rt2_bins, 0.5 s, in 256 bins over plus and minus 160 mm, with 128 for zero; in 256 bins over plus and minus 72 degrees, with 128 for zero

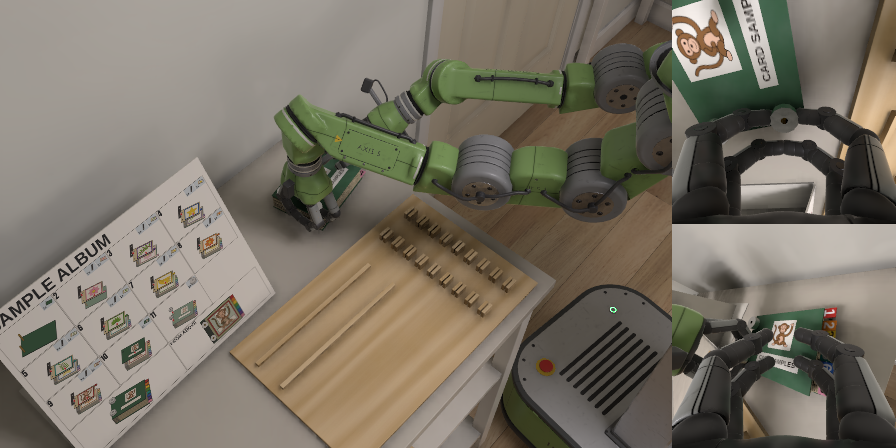R 577 423 71, 33 77 -54, 50 -63 -60, 22, tips 18 -19 147, 18 19 146, -18 19 147, -18 -19 146. L 515 546 35, -1 0 -100, -99 -10 1, 18, tips 20 17 130, 18 -17 129, -18 -5 129, -18 5 129. Base. Camera -231 1064 1236, 47 -37 -80, -63 -78 -1

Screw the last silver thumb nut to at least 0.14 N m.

0 128 128 128 128 128 128 211 128 128 128 128 128 128 128 128 128 128 128 128 138 124 128 127 128 49 249 128 128 128 128 128 128 128 128 128 128 128 128 128 128 128
